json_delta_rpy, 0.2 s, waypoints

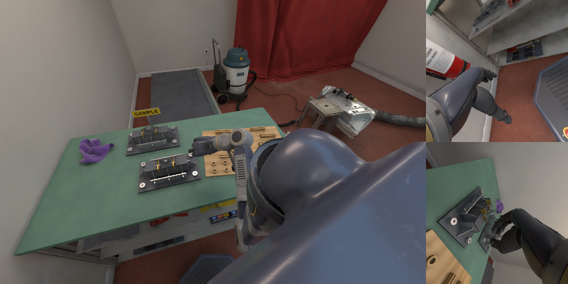R 444 -320 1057, 62 -21 -76, 41 91 9, 15, tips 15 32 124, 23 61 125, 7 62 125, -10 40 66, -21 39 60. L 91 271 616, 0 0 -100, -100 0 0, 96, tips 15 12 123, 21 -106 124, 4 -106 125, -13 -107 122, -28 -104 102. Base. Head -45 48. Camera 87 -55 1605, 48 -47 -74, -70 -71 0

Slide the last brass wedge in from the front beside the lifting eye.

{"right": {"position": {"x": -51.8, "y": -71.5, "z": 18.1}, "rotation": {"roll": -0.1, "pitch": 0.3, "yaw": 0.0}, "grip": 0.15, "thumb": {"thumb_x": -0.9, "thumb_y": 0.6, "thumb_z": 0.1}, "index": {"index_x": -0.1, "index_y": -0.6, "index_z": 0.1}, "middle": {"middle_x": 0.0, "middle_y": 0.1, "middle_z": 0.0}, "ring": {"ring_x": -0.1, "ring_y": 0.4, "ring_z": -1.6}, "little": {"little_x": 0.3, "little_y": 0.0, "little_z": 0.0}}, "left": {"position": {"x": -0.3, "y": -0.6, "z": 0.4}}, "base": {"forward": 0.3, "left": 0.9, "turn_left": 0.0}, "head": {"pan": 0.3, "tilt": 0.0}}
